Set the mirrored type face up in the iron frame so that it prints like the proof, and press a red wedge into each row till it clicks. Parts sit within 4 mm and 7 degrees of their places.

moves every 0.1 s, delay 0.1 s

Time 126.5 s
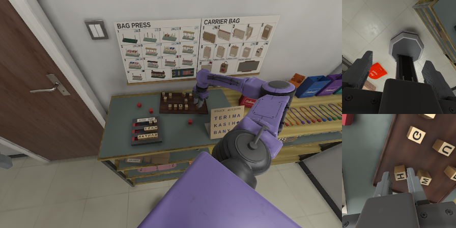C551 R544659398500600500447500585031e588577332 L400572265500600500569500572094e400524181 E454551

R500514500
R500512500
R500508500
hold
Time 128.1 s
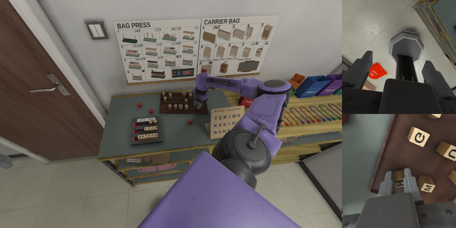C551 R544662397500600500447500585021e587577332 L400572265500600500569500572094e400524181 E454551

R473476482500504500500
R459479473499506500500
R448481467499508500500
R440485464499509500500
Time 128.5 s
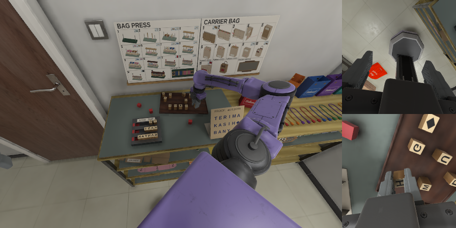C551 R536656392500600500451500587021e588576332 L400572265500600500569500572094e400524181 E454551

R436488463500509500500
R434491464500509500500
R433492465500509500500
R432493465500509501500
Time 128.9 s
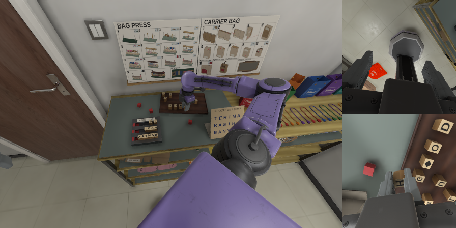C551 R517652382501600500459500591021e582575336 L400572265500600500569500572094e400524181 E454551

R432493465500509501500e464497524 Le500499500
R432493465500509501500e460498523
R432493465500509501500
R432494464500509501500
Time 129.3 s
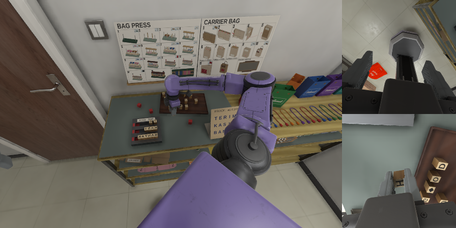C551 R497650372500600500468500595021e571574344 L400573265500600500569500572094e400524181 E454551

R432494464500509500500
R432495464500509500500
R434498465499509500500e441498516
R439503467500509501500
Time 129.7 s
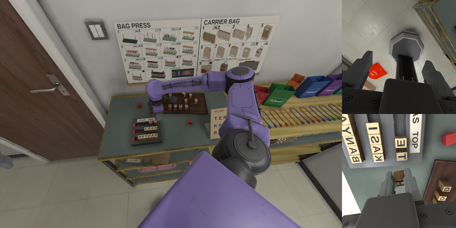C551 R476649361500600500477500597021e554573350 L400573265500600500569500572094e400524181 E454551

R446507470500508501500
R457511475500507501500
R467512480500505501500
R479510488
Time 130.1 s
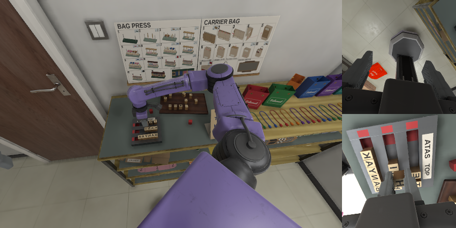C551 R460651352500600500485500599021e540573351 L400573265500600500569500572094e400524181 E454551

hold
hold
hold
hold
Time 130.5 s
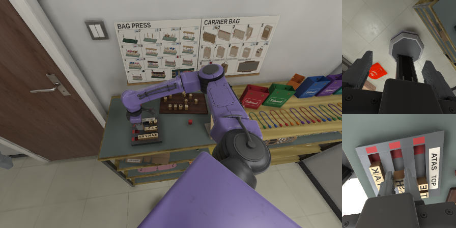C551 R456653350500600500487500599021e537574351 L400573265500600500569500572094e400524181 E454551

hold
R500505499
R500510499
R500514500
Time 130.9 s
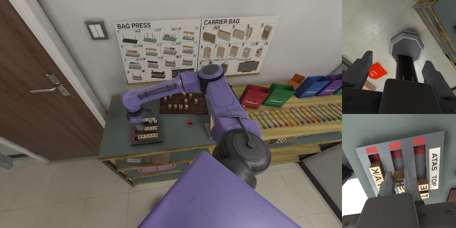C551 R456654350500600500487500599021e537574352 L400573265500600500569500572094e400524181 E454551

R500516500
R500515500
R500513500500500501500e499508500
R500511500e500508499
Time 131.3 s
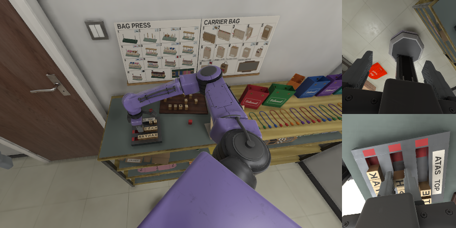C551 R456658350500600500487500599021e536576351 L400573265500600500569500572094e400524181 E454551

R500510500
R502509500
R503507500
R503504500
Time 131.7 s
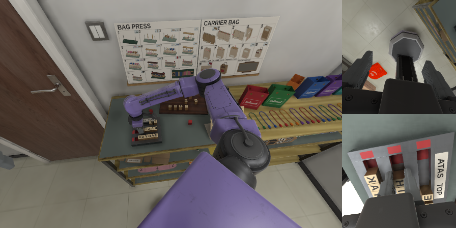C551 R456662350499600500487500599021e536579351 L400574265500600500569500572094e400524181 E454551

R503502500
hold
hold
hold
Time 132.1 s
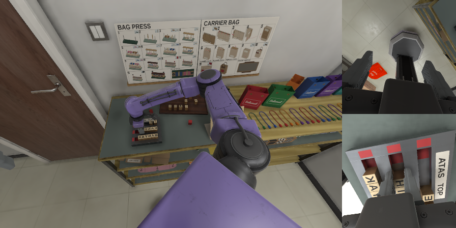C551 R457663350499600500487500599021e537579351 L400574265500600500569500572094e400524181 E454551

R500502500500500499510
R500501500500500499506
hold
R500500500
R500498500
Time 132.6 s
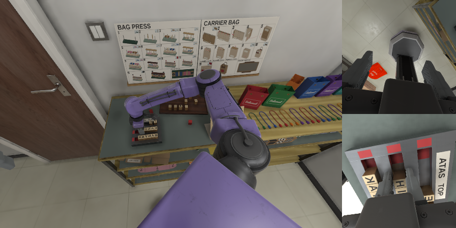C551 R457663350500600500487500599027e536579351 L400574265500600500569500572094e400524181 E454551

R500491500
R502482501500502500500
R509475507500508500500
R519472514500517500500
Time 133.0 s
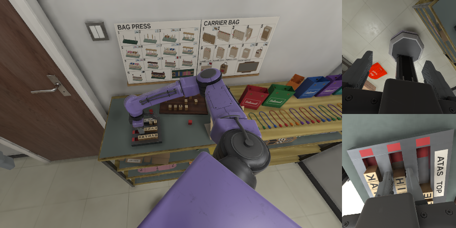C551 R458659351500600500489500599027e537577351 L400574265500600500569500572094e400524181 E454551

R531475524499526500500
R540480532499534500500e541491498
R546487538499538500500e544496495
R549494541500541500500e543499493
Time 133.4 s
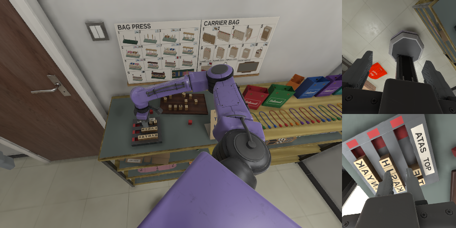C551 R468652359499600500519500598027e548574351 L400574265500600500569500572094e400524181 E454551

R550498543500542499500e541500491
R551501544500542499500
R552503544500542499500
R552503544500542499500
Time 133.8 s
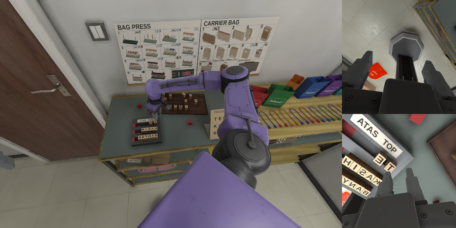C551 R483652372499600500559501581027e560574348 L400574265500600500569500572094e400524181 E454551

R552504544500542500500
R551504544500542500500
R551505544500541500500
R550507543500540499500
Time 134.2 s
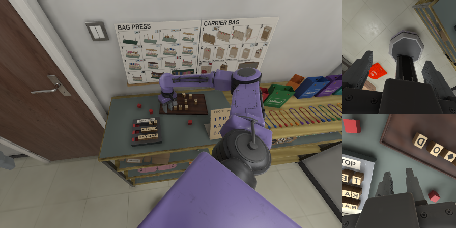C551 R498654385499600500587501549027e568574345 L400574265500600500569500572094e400524181 E454551

R546509540500538499500
R542511535501534499500
R535512529501529500500
R528511523501523500500
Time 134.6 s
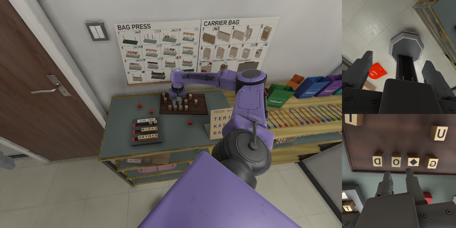C551 R511657396500600500599500513027e571574344 L400574265500600500569500572094e400524181 E454551

R519508515500515500500
hold
hold
hold
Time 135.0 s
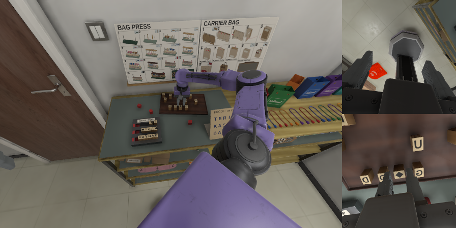C551 R516659400500600500600500500027e571575343 L400574265500600500569500572094e400524181 E454551

hold
R499505500
R498509500e496505501
R498514500
R498516500
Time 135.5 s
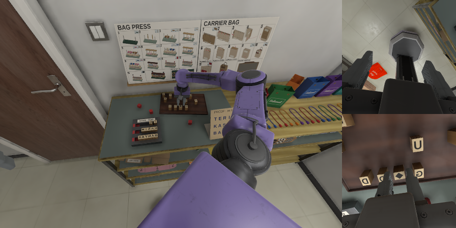C551 R516660400500600500600500500027e570575344 L400574265500600500569500572094e400524181 E454551

R499515500
R499512500
R500508500
hold
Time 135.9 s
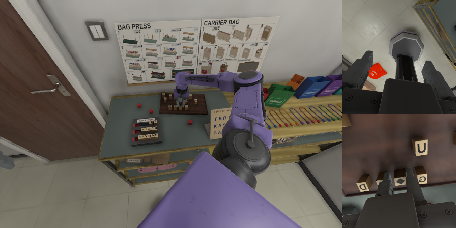C551 R515664400500600500600500500027e569576345 L400574265500600500569500572094e400524181 E454551

hold
hold
hold
R500500500500500500473
hold
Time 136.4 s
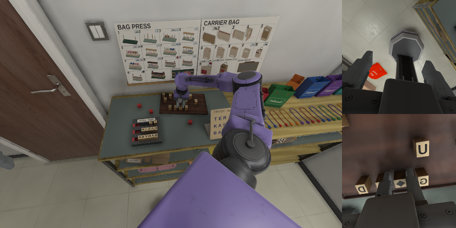C551 R515665400500600500600500500027e569576345 L400574265500600500569500572094e400524181 E454551

hold
hold
R500495500
R500486500
R497475497501498500500
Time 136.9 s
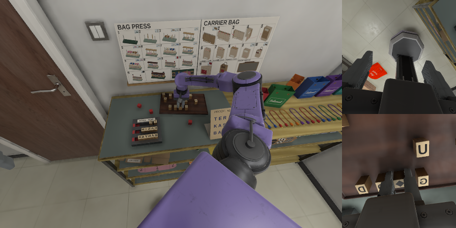C551 R515664400500600500600500500021e569576344 L400574265500600500569500572094e400524181 E454551

R492466492500493500500
R482463483500485500500
R470466473500474499500
R458474464500466499500
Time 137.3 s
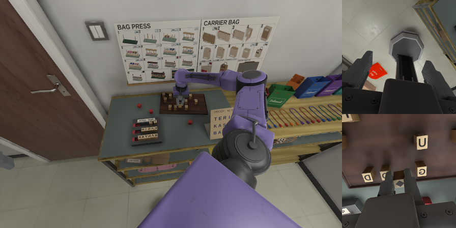C551 R513655398500600500600500508021e572574343 L400574265500600500569500572094e400524181 E454551

R449482458500460499500
R445490456499458500500e481498509
R442494455499457500500e476499511
R441497455499456500500e470500513
